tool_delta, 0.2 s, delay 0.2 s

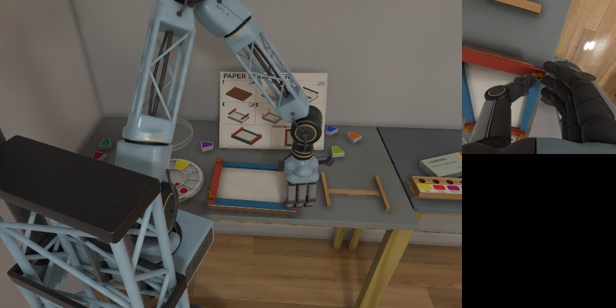R 199 794 781, 0 100 1, 10 1 -99, 12, tips 0 -19 176, 30 16 178, 0 17 178, -30 16 178. Base. Camera 864, 0 62 78, 100 0 0

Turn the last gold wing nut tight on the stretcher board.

R500501483500500473497t500502499i500501500m500498500r500500500 B500500500
